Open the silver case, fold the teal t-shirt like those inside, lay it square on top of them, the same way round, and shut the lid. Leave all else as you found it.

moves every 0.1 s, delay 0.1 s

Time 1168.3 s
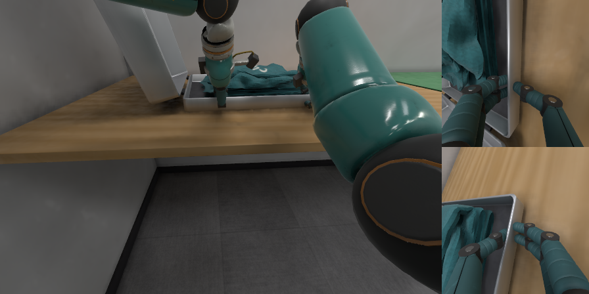C534 R564537369540571557534547418004t500483645i512504646m488505646e535524266 L500538359503585553508552415001t500504643i512485646m488487646e427476308 E508534

R505500507 L506500500501499499500t500479487m500524488
R506500508503498500500 L507500501500498500500
R506500508503497501500 L507500501
R507500509 L508500501500499500500
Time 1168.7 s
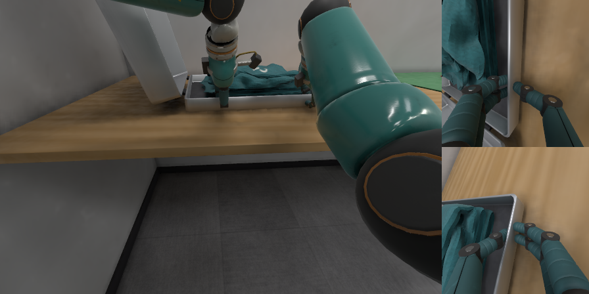C534 R566537370538571558536547419004t500483645i512504645m488505646e536524267 L501538360502585553510552415001t500504643i512485646m488487646e429476309 E508534

R506501509503497500500 L508500501501499499500
R507501510503497500500 L508500501501499499500
R507501510503497500500 L508500501500499500500
R507501510503497500500 L509500501500498500500
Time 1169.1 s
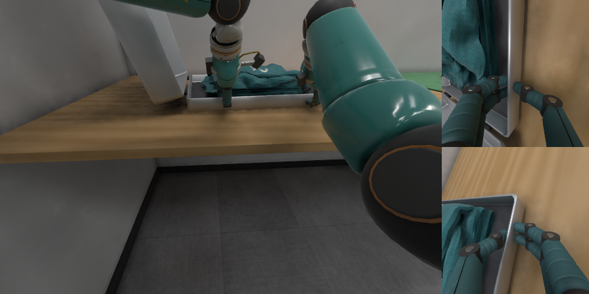C534 R567537372537571559538546420004t500483644i512504645m488505646e538523268 L503538360501585553512553416001t500504643i512485646m488487646e431477309 E508534

R507501510503497500500 L509500500
R507501510503497500500 L509500500501499499500
R507501510503497501500 L509500500500499499500
R507501510503497501500 L509500500500499500500
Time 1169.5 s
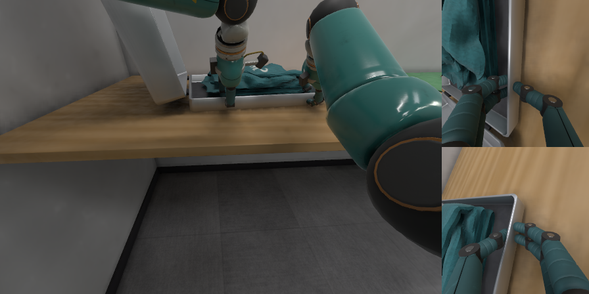C534 R569537374535572560540547421004t500483644i512504645m488505646e540523270 L505538361499585553515552416001t500504643i512485646m488487646e434477309 E508534

R507501510503497500500 L509500500500499500500
R507501510503497500500 L509500499500499500500
R507501511503497500500 L510500499500499500500t500480488i500524488m500525487
R507501511503497501500 L510500499501499500500
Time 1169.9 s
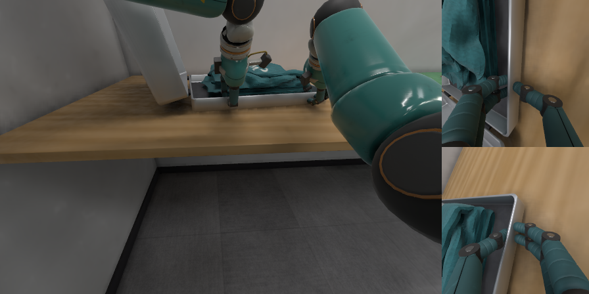C534 R570537376534571561543546422004t500483644i512504645m488505646e541522271 L506538361497585553517553417001t500504643i512485646m488487646e437477310 E508534

R507501511503497501500 L510500499501499499500
R507501510503497500500 L510500499500498499500
R507501511503497500500 L510500499
R507501511503497501500 L511500498500499500500
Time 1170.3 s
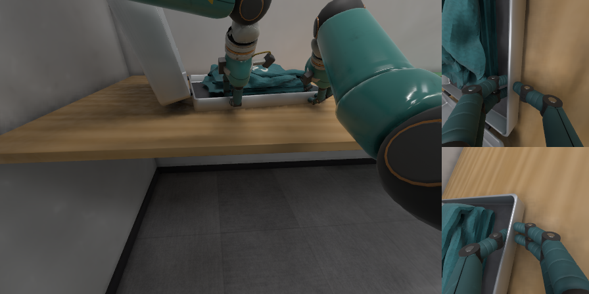C534 R571537379532572562545546423004t500483644i512505645m488505646e543521272 L508538362496585553520553417001t500504643i512485646m488487646e439477310 E508534

R507501510503497501500 L511500498500499500500
R506501510503497500500 L511500498500499499500
R507501510503496500500 L511500497500499499500
R507501511 L511500497500499500500
